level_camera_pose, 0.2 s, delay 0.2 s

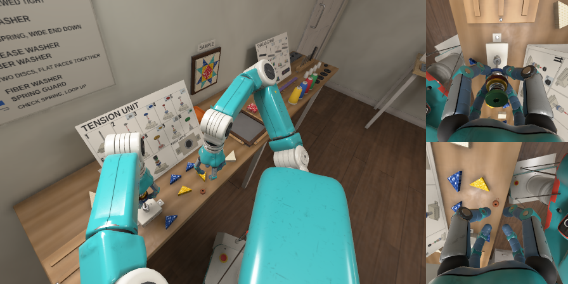R 45 551 379, 0 100 0, 26 0 -97, 32, tips 0 -23 123, 22 0 123, 0 23 123, -23 0 123. L -156 547 272, 0 100 -1, -100 0 -5, 32, tips 0 22 123, 23 0 122, 0 -23 122, -22 0 123. Camera 676, 8 73 68, 99 -10 0
R511638345500600500526500403032t500500500i500500500m500500500r500500500 L461637318500600499400500495032t500500500i500500500m500500500r500500500

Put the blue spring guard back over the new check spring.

L461639318500600499400500495017t500496499i496499500m501505499r505499498
